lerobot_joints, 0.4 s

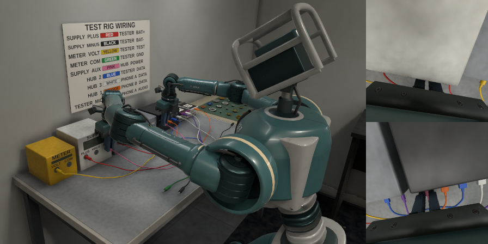R joints 91 29 -88 55 -95 85 -154, 639 -247 61, 16 0 -99, 1 -100 0, 9. L joints 99 8 -106 47 -78 78 -142, 638 88 60, 16 -1 -99, 1 -100 1, 9. Torso joints 267. Base. Camera -198 774 611, 54 -75 -38, -80 -60 4
{"right_j1.pos": 91.4, "right_j2.pos": 29.0, "right_j3.pos": -87.6, "right_j4.pos": 55.2, "right_j5.pos": -94.6, "right_j6.pos": 85.0, "right_j7.pos": -154.1, "right_grip.pos": 8, "left_j1.pos": 99.1, "left_j2.pos": 8.2, "left_j3.pos": -106.5, "left_j4.pos": 47.2, "left_j5.pos": -78.2, "left_j6.pos": 77.9, "left_j7.pos": -141.7, "left_grip.pos": 8, "t1.pos": 266.8, "forward.pos": 0.0, "left.pos": 0.0, "turn_left.pos": 0.0}

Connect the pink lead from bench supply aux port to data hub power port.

{"right_j1.pos": 91.3, "right_j2.pos": 27.9, "right_j3.pos": -87.5, "right_j4.pos": 53.0, "right_j5.pos": -94.9, "right_j6.pos": 83.9, "right_j7.pos": -155.2, "right_grip.pos": 0, "left_j1.pos": 98.4, "left_j2.pos": 7.0, "left_j3.pos": -106.4, "left_j4.pos": 44.2, "left_j5.pos": -78.6, "left_j6.pos": 77.3, "left_j7.pos": -143.3, "left_grip.pos": 0, "t1.pos": 266.8, "forward.pos": 0.0, "left.pos": 0.0, "turn_left.pos": 0.0}
